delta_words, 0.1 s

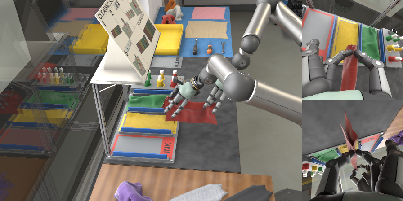R 208 945 1288, -57 81 -14, -15 -27 -95, 0, tips 0 -3 143, 23 85 142, 0 14 147, -23 88 141. L 32 928 1305, -69 67 28, 14 -26 96, 1, tips 0 12 144, 23 -86 141, 0 -7 145, -23 -87 141. Base. Camera 1097, -4 58 81, 100 7 0

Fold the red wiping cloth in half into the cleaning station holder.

R right 0t500502499i500500500m500492497r500505496 L right 0 close 1t500498499i500501500m500502499r500500499 B509503500
